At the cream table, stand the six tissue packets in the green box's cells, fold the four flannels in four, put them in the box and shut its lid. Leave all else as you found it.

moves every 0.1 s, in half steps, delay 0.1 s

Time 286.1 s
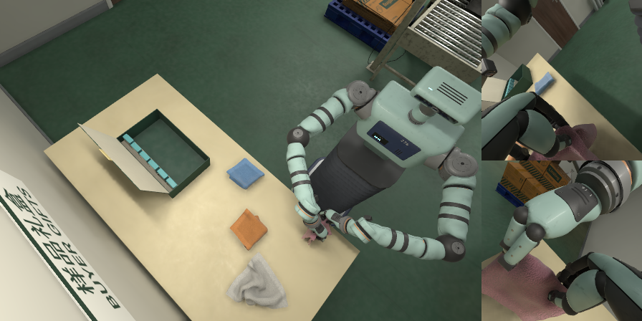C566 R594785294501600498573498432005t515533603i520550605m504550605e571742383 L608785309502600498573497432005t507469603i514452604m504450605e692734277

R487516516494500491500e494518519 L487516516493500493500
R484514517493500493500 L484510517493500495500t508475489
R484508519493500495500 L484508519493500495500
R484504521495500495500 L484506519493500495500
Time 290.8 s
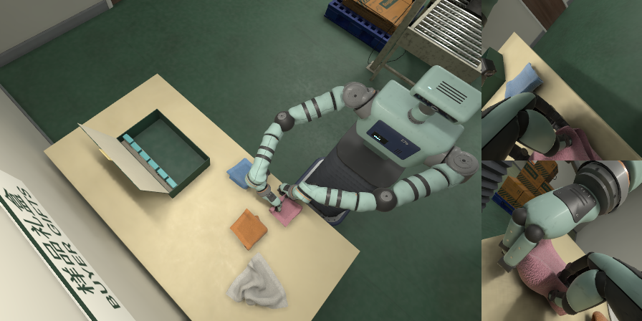C566 R558809327516597485571478434004t515533603i520550605m504550605e564758411 L572809342516597485572478434005t507469603i514453604m503450604e650742320

hold
hold
hold
Rt500521490i497484493m500492496 Lt508476490i503514494m501508497
Rt499510496i498491496m500496498 L502496500t507487496i502508497m500504499
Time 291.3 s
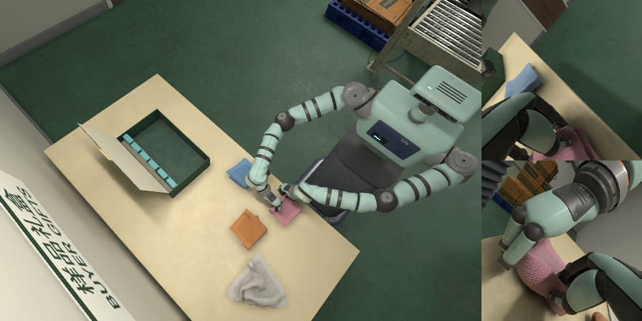C566 R559809327516597485571478434004t515533603i519550605m504550605e564758411 L573809342516597485572478434005t508469603i515453604m504450605e650742319

R502494502t498493501i498504500m500506500 L502496502t505504500i502493500m500494500
Ri500502500m500503500 Lt504504501i500495501m499498500
R502494502t498487501i499507500m500509500 L502494502t504510501i501489501m500493500
R499494504t498492501i500503500m500503501 L501492504t503507501i501494501m500497500
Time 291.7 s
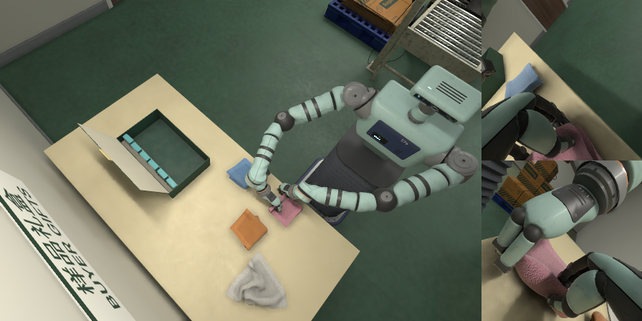C566 R558809327516597485571478434014t514527604i518554605m504553605e564758412 L572809342516597485572478434013t511473604i517448605m503446605e650742319

R499492504t499489500i500507500m500507500 L501492504t502512500i500492500m500492500
R499492504t500489500i500510500m500509500 L499492506t501513500i500490500m500490500
R497490506t500490500i500511500m500511500 L499490506t499511500i500489500m500489500
R497486507 L499488506
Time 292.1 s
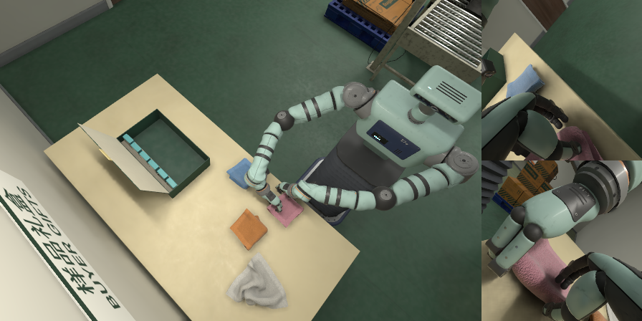C566 R557808328516597485571478434039t513513604i518565605m504564605e564757412 L571808343516597485572478434040t513487605i518435605m503435605e649741321

R499482504502500502500 L499486504
R502478502502502502500 L502484500i500499500
R502470502503504505500 L504480499502498502500
R500464502503506505500t500501500i500499500 L504476501503498505500
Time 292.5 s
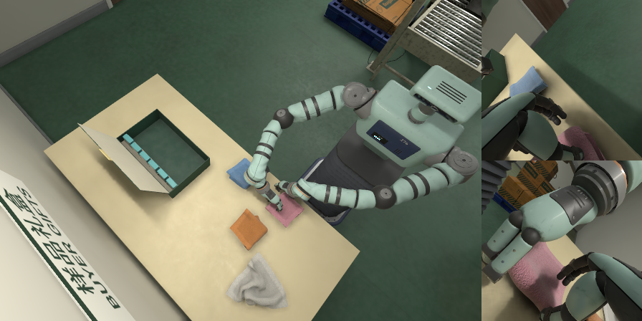C566 R556804329515598486571479433046t512510605i518568605m504568605e563756414 L571806343516598485572478434046t513490605i518431605m503431605e649740322

R498466500503510505500 L504472501503498505500
R499470496506514503500t500502500i500498500m500498500 L505472497504496503500t500499500
R496474491506520503500t501505500i500498500 L508474491504494503500i500501500m500501500
R496480487504526503500t500502500i500498500 L510476481503490505500t500498500i500503500m500502500
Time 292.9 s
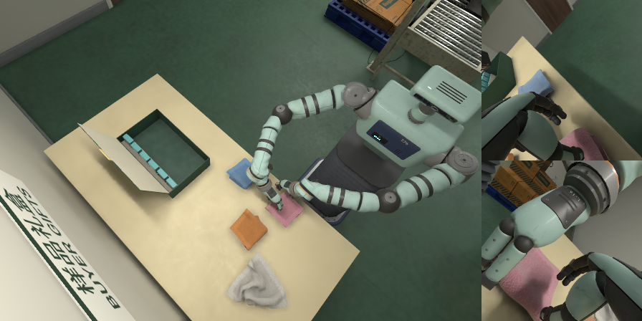C566 R555798328511599488565484426043t512511605i518567605m504568605e561752416 L571800343514598488574481435046t513490605i518431605m503431605e650737317

R495480485504530503500t500504500i500497500m500498500 L514478470503486507500t500495500
R495480485506530503500t501510498i500492499m500496499 L518480459503482507500t500498500m500502500
R494482487506530503500t500501500i500499500m500499500e493476503 L521482451505480505500t500496500i500503500
R494482487504532503500t500507499i500495499m500497499 L522482449505480505500t501490498i500508499m500504499
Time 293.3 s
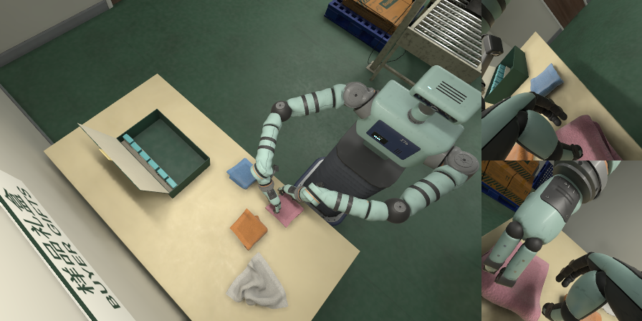C566 R553794325506599490547488413032t513518604i518562605m504564605e559749418 L573796336511599492582486444041t513487605i518434605m503433605e654734308

R494480487504532503500t499499500i500499500m500498500 L521482451503480507500t500499500i500501500m500501500e531482457
R496484487504530503500t500501500m500499500 L521482451503480507500t500493499i500505499m500504500e530480461
R501486486504530503500t501508499i500494500m500497500 L521482451503480507500t499501501i500500501m500501501
R507490487504530503500t500500501i500499501 L522484449503480507500t500499500i500502500
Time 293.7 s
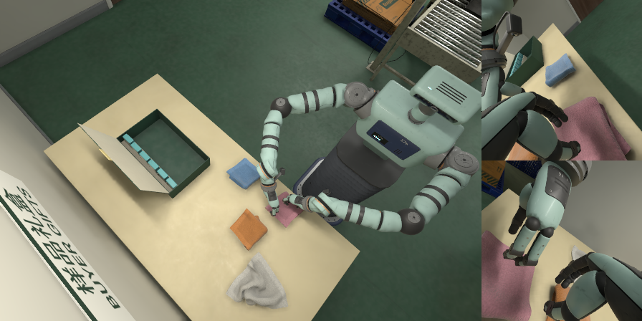C566 R551791322502600492525492404029t513519604i518560605m504563605e558743419 L577793324507600496590492457031t513481604i518439605m503437605e662730297

R512494488504530501500t500505500i500497500 L522486449503480505500t501491498i500506499m500503499
R518498489502532500500t499496501i500502500 L520490449504482503500t500499500i500501500m500501500
R520500490502532500500i500502500 L518494448502482502500t500494499i500505499m500503499
R520502490502530498500 L518498448500484502500t499505501i500497500m500502500
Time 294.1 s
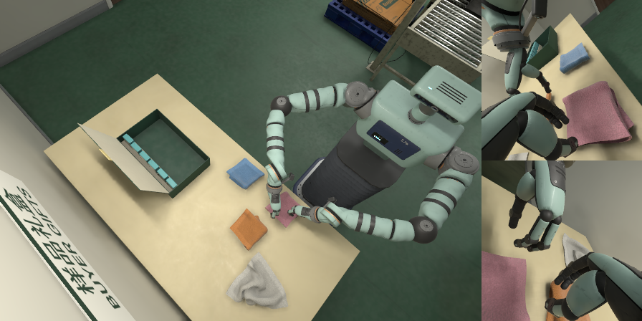C566 R554791319500600494501494400024t513522604i518558605m504560605e557740418 L580791313504600499596496471024t513477604i518442605m503438605e669727290

R518500489502530498500t500498500 L520500449500484502500i500498500
R518500489502532500500 L520500449500484502500i500497501
R521500488500532500500 L518500448500484502500
R520500490500532498500 L518502448500484502500
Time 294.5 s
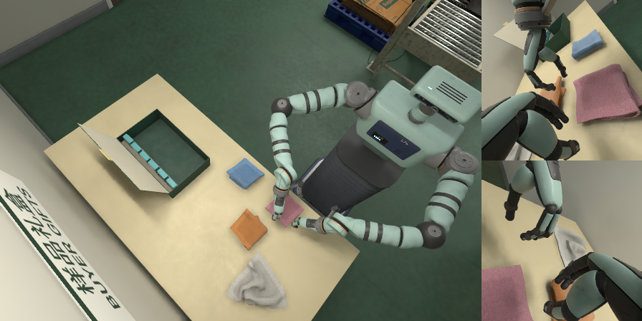C566 R557792317499600496478496403028t512519604i518560605m504560605e557739415 L584792301502600499599498483028t512481604i518440605m503440605e675727286

R520500490502530498500 L518502448500486502500
R518500489502530500500 L518502448500486500500e516498491
R518500489502532500500 L518500448500484500500
R518500489502532500500 L518500448500484502500
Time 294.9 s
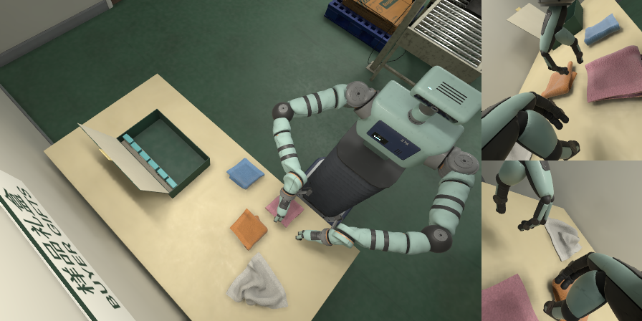C566 R561793314499600497456497410028t512519604i518560605m504560605e558740410 L587793289502600500600498495028t512481604i518440606m503440605e679727283

R520500490500530500500 L518502448500484502500
R520500490500530500500 L518502448500484502500
R518500489502532498500 L517500452500486502500
R516500489502530498500 L516500456500486500500
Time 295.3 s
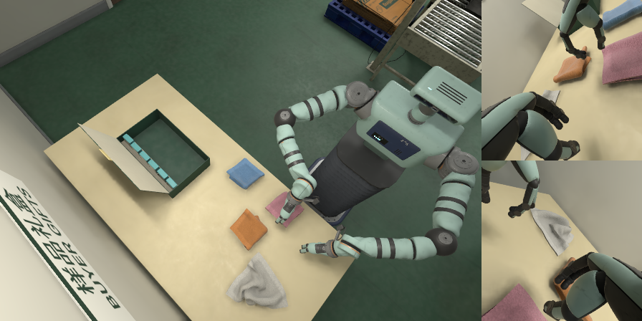C566 R565794312499600498436498423028t512519604i518560605m504560605e560742404 L590794278500600500600500507028t512481604i518440606m503440605e683727280

R516500493502524500500 L513500466498490500500
R511498496502518500500 L508498477498494500500
R506498499e507494485 L506498491500496500500
R504498501500502500500
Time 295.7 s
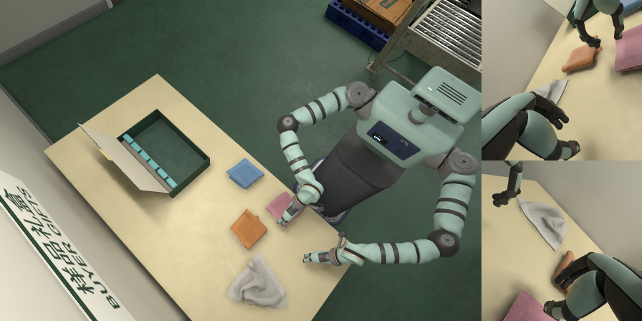C566 R567794310500600500424500435028t512519604i518560605m504560605e563743397 L592794270500600500599500514028t512481604i518440606m503440605e685728279

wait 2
L502496502
hold
L501496504
R500496502 L499496504
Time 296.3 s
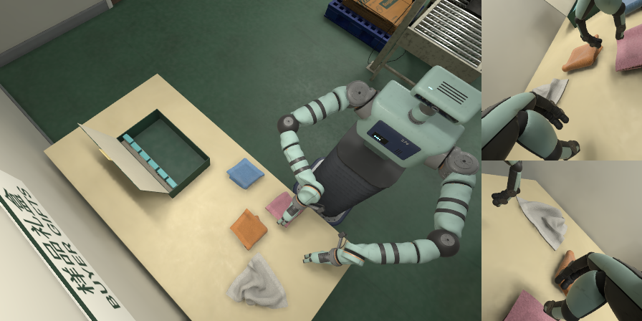C566 R567794310500600500424500435028t512519604i518560605m504560605e563742397 L592794270500600500599500514028t512481604i518440606m503440605e685728280

hold
L502496502
R502498502
hold
B503500500
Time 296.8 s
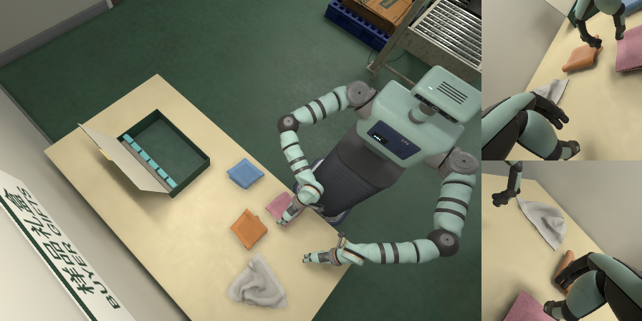C566 R567794310500600500424500435028t512519604i518560605m504560605e563742397 L592794271500600500599500514028t512481604i518440606m503440605e685728280

B511502500
B523503499
B534505498
B543506498
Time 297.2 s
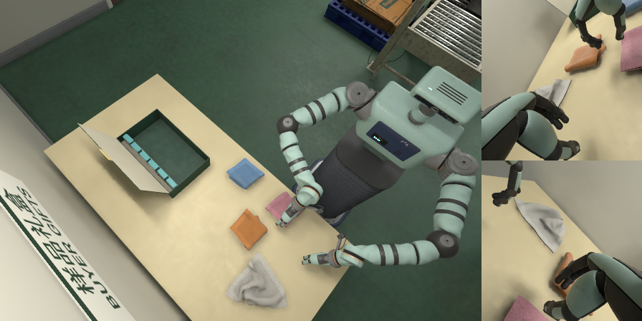C566 R565793307499600500424499436028t512519604i518560605m504560605e561742393 L590793268500600500599500514028t512481604i518440606m503440605e682728276

B550507498
B554507498
B554507498
B550507498
